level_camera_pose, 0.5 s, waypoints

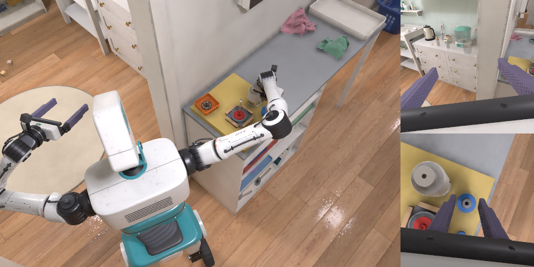R 288 1269 1003, 18 94 29, 84 0 -54, 48. L -515 935 742, 31 29 91, 95 -10 -30, 128. Base. Camera 1413, -3 84 54, 100 4 0
R572817501518594529584500446048 L371734435531529591595490470128 B500500500

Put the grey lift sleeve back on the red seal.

R572829501519594529584500446048
